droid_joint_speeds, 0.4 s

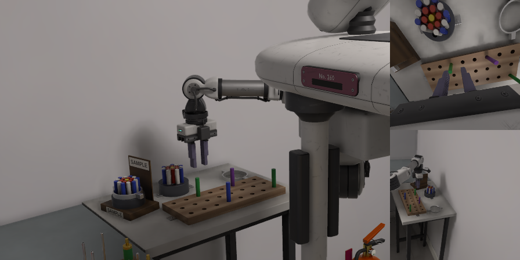R joints 38 107 -83 99 -72 94 -128, 725 125 121, 0 0 -100, 19 -98 0, 28. Torso joints 581. Camera -630 677 576, 90 -36 -24, -39 -92 -6

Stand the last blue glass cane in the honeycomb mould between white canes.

[0.47, -0.04, 0.14, 0.73, 0.05, -0.09, 0.26, 0.74, -0.001]
